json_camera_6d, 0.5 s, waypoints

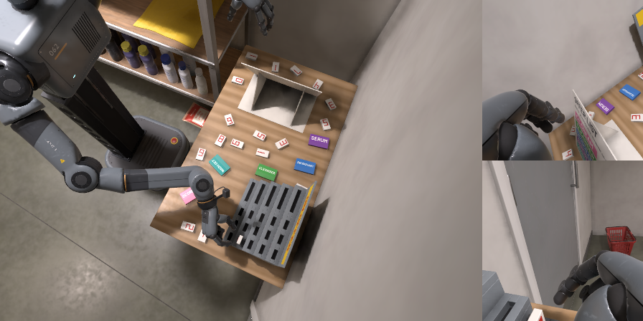R -40 254 1006, 62 49 61, -41 87 -28, 23, tips 16 20 123, 26 73 125, 6 44 68, -13 42 60. L 22 -417 888, 0 31 95, -93 -36 11, 96, tips 17 13 122, 29 -106 123, 6 -107 125, -18 -107 121. Base. Camera 1145, 0 -31 -95
{"right": {"position": [-0.040, 0.254, 1.006], "rotation": [0.668, 0.084, -0.740, -0.415, 0.867, -0.276], "gripper": 0.023, "thumb": [0.016, 0.020, 0.123], "index": [0.026, 0.073, 0.125], "middle": [0.006, 0.044, 0.068], "ring": [-0.013, 0.042, 0.060]}, "left": {"position": [0.022, -0.417, 0.888], "rotation": [-0.374, 0.881, -0.288, -0.927, -0.356, 0.115], "gripper": 0.096, "thumb": [0.017, 0.013, 0.122], "index": [0.029, -0.106, 0.123], "middle": [0.006, -0.107, 0.125], "ring": [-0.018, -0.107, 0.121]}, "base": [0.000, 0.000, 0.000]}

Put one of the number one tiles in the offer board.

{"right": {"position": [-0.077, 0.241, 0.999], "rotation": [0.924, -0.248, -0.289, 0.054, 0.836, -0.546], "gripper": 0.025, "thumb": [0.016, 0.018, 0.123], "index": [0.026, 0.075, 0.125], "middle": [0.006, 0.044, 0.075], "ring": [-0.013, 0.040, 0.066]}, "left": {"position": [0.021, -0.417, 0.887], "rotation": [-0.374, 0.882, -0.288, -0.927, -0.356, 0.116], "gripper": 0.096, "thumb": [0.017, 0.013, 0.122], "index": [0.029, -0.106, 0.123], "middle": [0.006, -0.107, 0.125], "ring": [-0.018, -0.107, 0.121]}, "base": [0.000, 0.000, 0.000]}
